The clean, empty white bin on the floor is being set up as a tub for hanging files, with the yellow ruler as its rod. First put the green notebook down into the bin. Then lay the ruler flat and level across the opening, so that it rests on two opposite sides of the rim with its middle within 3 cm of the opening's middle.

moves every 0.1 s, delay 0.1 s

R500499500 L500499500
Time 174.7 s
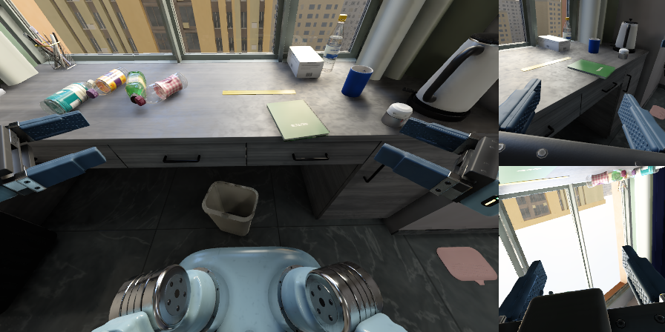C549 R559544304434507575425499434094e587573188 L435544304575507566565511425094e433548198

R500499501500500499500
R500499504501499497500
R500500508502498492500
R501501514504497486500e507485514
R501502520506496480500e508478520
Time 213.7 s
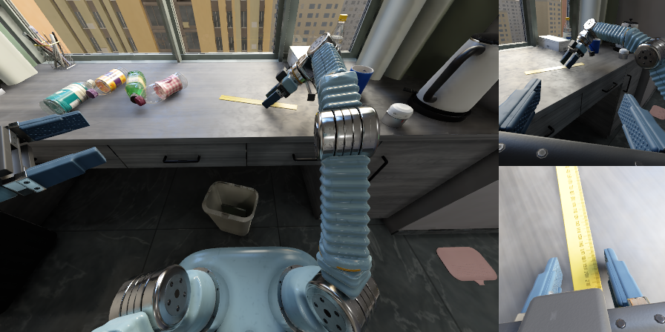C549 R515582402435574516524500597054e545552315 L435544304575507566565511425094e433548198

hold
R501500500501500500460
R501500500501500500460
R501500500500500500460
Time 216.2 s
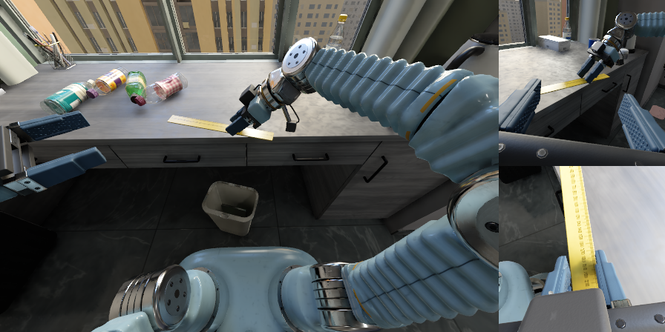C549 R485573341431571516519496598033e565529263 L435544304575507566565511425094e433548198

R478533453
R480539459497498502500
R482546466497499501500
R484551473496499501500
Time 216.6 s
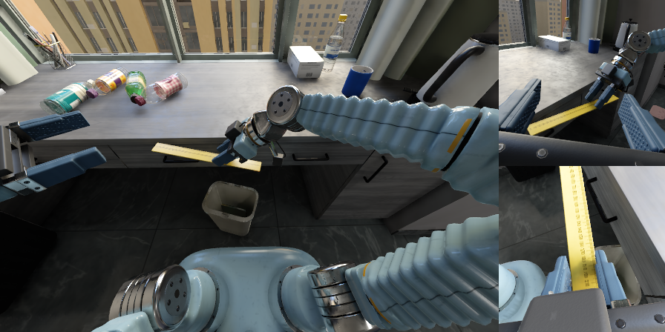C549 R476588325429569511516500599033e573530263 L435544304575507566565511425094e433548198

R486556482496500500500
R489559489496502499500
R492561496497503498500e450495506
R494562501497504498500e448498514
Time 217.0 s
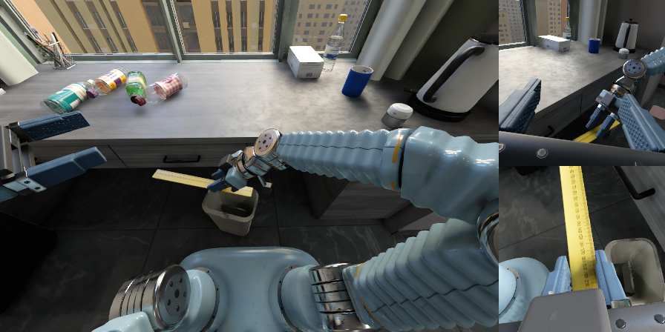C549 R472609320430571509517505598033e559528262 L435544304575507566565511425094e433548198

R496562506498504498500e446502522
R499561509498504498500e448506529
R502561512499504498500e446511533
R504560515499505498500e445517536
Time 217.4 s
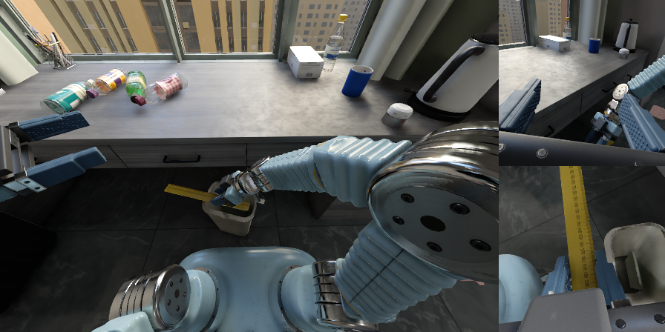C549 R471633322432573510522507597033e539530271 L435544304575507566565511425094e433548198

R506559519500505499500e444523538
R509558522501505499500
R512556525502505499500
R515553528503505499500
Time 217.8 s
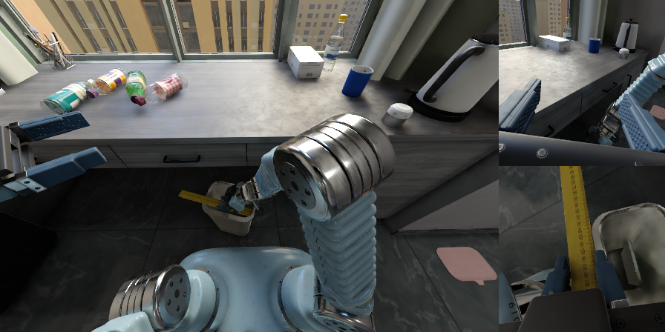C549 R473655329435575514528506596033e519540285 L435544304575507566565511425094e433548198

R517550531503504500500
R519547533504504500500
R519541533503503500500
R518535531503503499500
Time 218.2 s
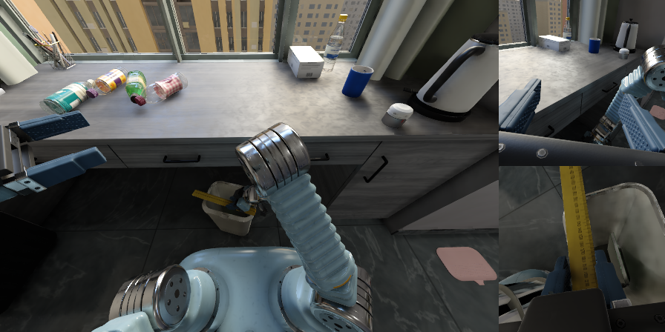C549 R480673340436574520533503595033e508555301 L435544304575507566565511425094e433548198

R515528527
R512522522502502500500
R509515517502501500500
R507510512
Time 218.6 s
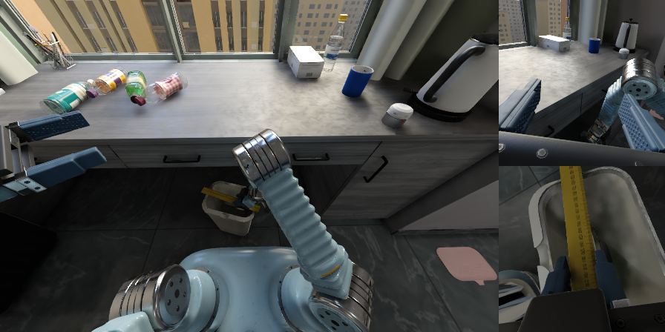C549 R484682349437574523535501594033e507564310 L435544304575507566565511425094e433548198

R505505506
hold
hold
R500498500
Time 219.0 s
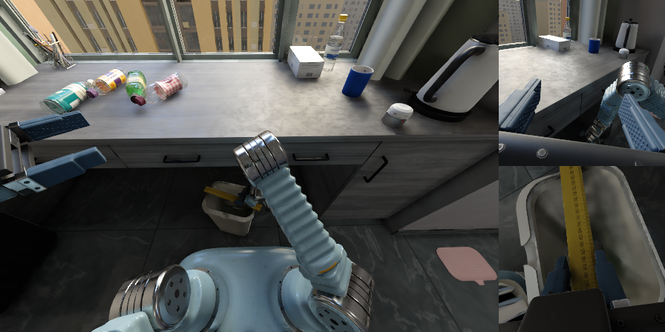C549 R485684351437574523535500594033e507566311 L435544304575507566565511425094e433548198

hold
R500499500
R500501500
R499504500
R499505500
R499505500
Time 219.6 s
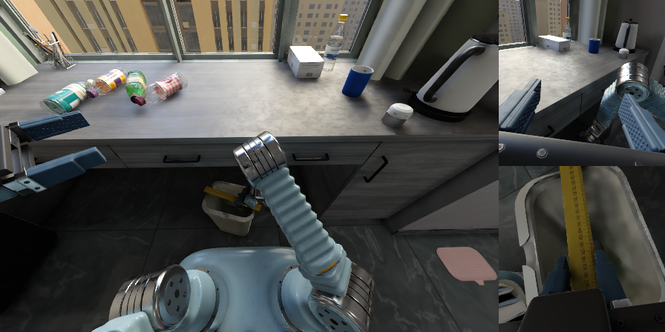C549 R485685351437574523535500594033e506567312 L435544304575507566565511425094e433548198

R499504500
R499504500
R499504500
R500505500
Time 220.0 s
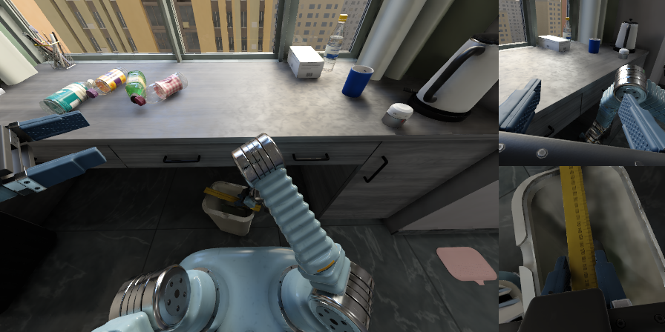C549 R484687351437574523535500594033e505569313 L435544304575507566565511425094e433548198

R500505500
R501505500
R500505500
R501505500
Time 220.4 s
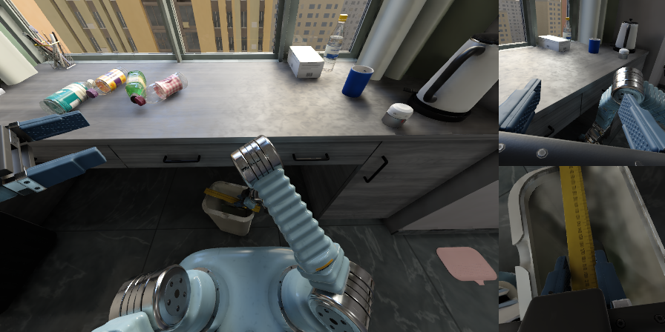C549 R484690351437574523535500594033e505572314 L435544304575507566565511425094e433548198

R501505500
R501498499
hold
hold
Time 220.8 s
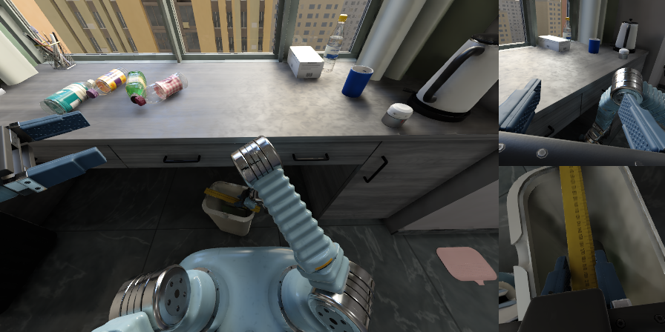C549 R484690351437574523535500594033e505572314 L435544304575507566565511425094e433548198

R500499500
hold
hold
R501499500500501500529
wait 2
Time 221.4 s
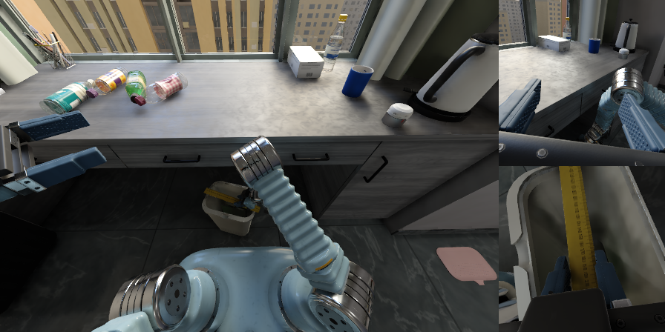C549 R484690351437574524535500594044e505572314 L435544304575507566565511425094e433548198

R500498499
hold
hold
R500496499
R500489499
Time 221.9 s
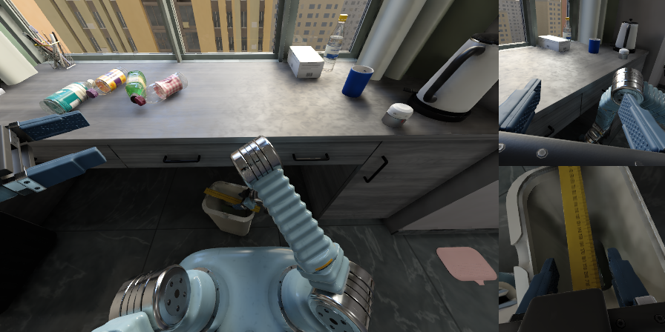C549 R484690351437574524535500594062e504572314 L435544304575507566565511425094e433548198

R498480495
R495471490500499500500
R490466482
R487463475498498501500
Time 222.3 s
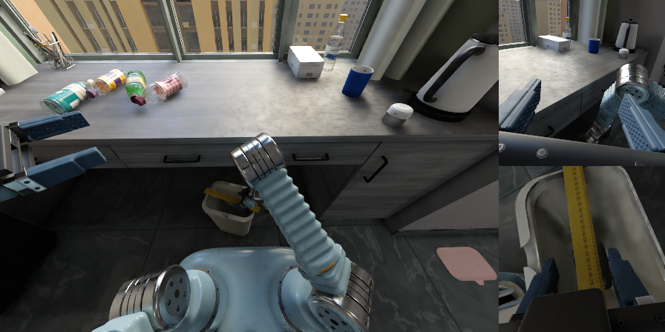C549 R483682349437574523535500594062e506563308 L435544304575507566565511425094e433548198

R485463470
R485462470497498501500
R485460471498497501500
R486458474498497501500
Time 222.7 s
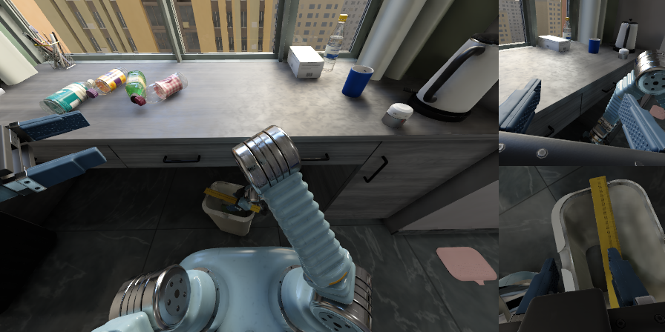C549 R477667337436574520533503594062e510549295 L435544304575507566565511425094e433548198

R487459477498497501500
R489462480498497501500
R491469484498497501500
R493476488
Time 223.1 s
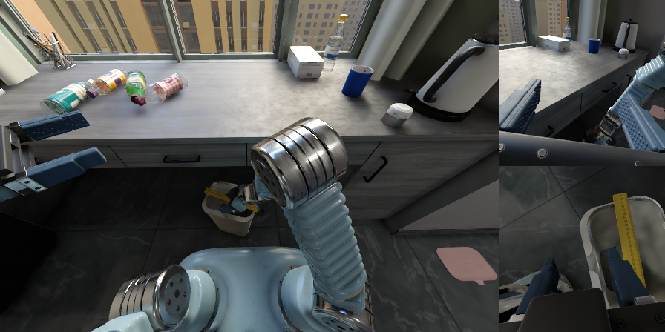C549 R473655330435574516530505595062e520539285 L435544304575507566565511425094e433548198

R495483492
R498491496500499500500
hold
hold
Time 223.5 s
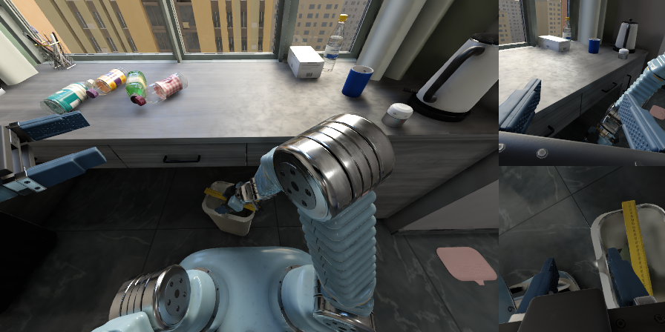C549 R472649327435574514528506596062e524536282 L435544304575507566565511425094e433548198

hold
hold
hold
hold
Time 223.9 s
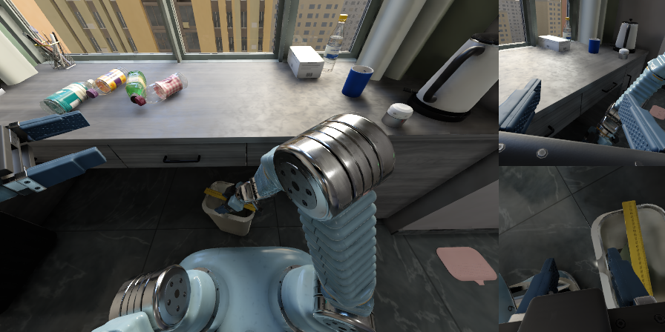C549 R472650327434574514528506596062e524536282 L435544304575507566565511425094e433548198

hold
R501499500
hold
hold
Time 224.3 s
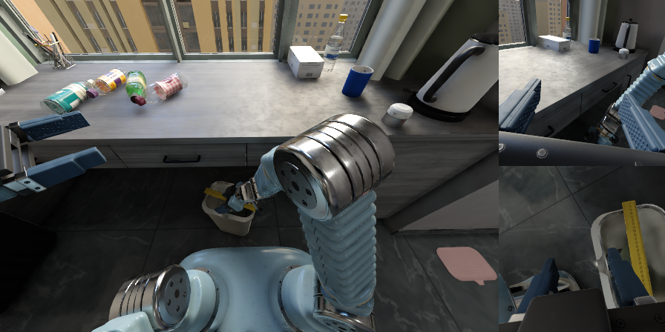C549 R472650327434574514528506596062e524537282 L435544304575507566565511425094e433548198

done
